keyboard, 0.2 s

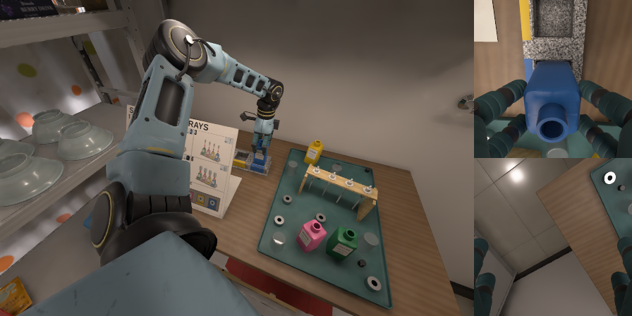R 503 253 40, 0 100 0, -58 0 82, 112, tips 19 -66 131, 19 66 131, -19 66 131, -19 -66 131. L 96 447 542, -1 100 -1, 36 1 93, 43, tips 19 29 131, 19 -30 131, -19 -29 131, -19 29 131. Base. Head 55 43. Camera 562, 0 68 73, 100 0 0

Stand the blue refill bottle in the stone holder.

L> f4 x15
